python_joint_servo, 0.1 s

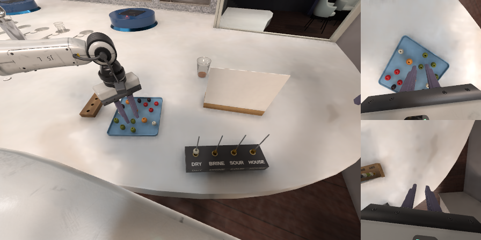R joints -66 146 60 42 115 -94 -162, 599 -395 177, 0 0 -100, -24 -97 0, 30. L joints 102 69 -104 115 -88 85 -74, 400 327 42, 0 0 -100, -87 49 0, 30. Torso joints 400. Base. Head 20 51. Camera 142 26 444, 60 22 -77, 34 -94 0
right.servo_j([-1.155, 2.556, 1.053, 0.729, 2.001, -1.646, -2.831])
right.gripper.move(0.030)
left.servo_j([1.774, 1.212, -1.822, 2.010, -1.530, 1.488, -1.294])
left.gripper.move(0.030)
torso.move(0.400)
base.move(0.000, 0.000, 0.000)
head.move(0.347, 0.883)

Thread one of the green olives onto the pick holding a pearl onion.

right.servo_j([-1.155, 2.556, 1.053, 0.730, 2.001, -1.646, -2.831])
left.servo_j([1.737, 1.212, -1.836, 2.009, -1.563, 1.447, -1.292])
